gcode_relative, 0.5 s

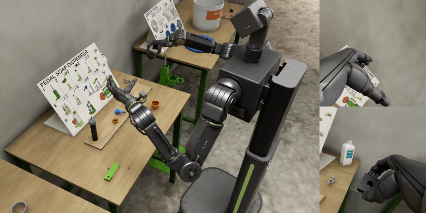R 659 -132 1003, 27 41 -87, 96 -4 27, 35, tips 11 13 104, 20 61 105, 5 61 105, -9 36 47, -18 35 43. L 429 367 1221, 55 -82 16, -83 -56 -6, 81, tips 13 10 103, 18 -89 104, 3 -89 105, -11 -90 102, -24 -88 86. Base. Camera -233 1066 1934, 42 -61 -67, -81 -58 3

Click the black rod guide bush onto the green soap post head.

T1 G91 G1 X-11.0 Y-54.9 Z42.2 A-2.6 B8.3 C6.3 S19.8
T2 G91 G1 X0.0 Y0.3 Z-0.1
